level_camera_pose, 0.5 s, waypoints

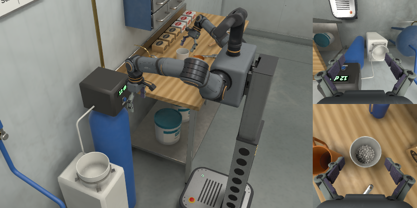R 204 1131 2008, -47 82 -32, -56 1 83, 106. L -103 941 1140, 0 100 0, -43 0 -90, 106. Camera 2135, -1 64 77, 100 1 0
R551783752453582468444501583106 L474735535500600500457500410106

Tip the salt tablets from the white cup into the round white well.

R543796747453582468444500583106
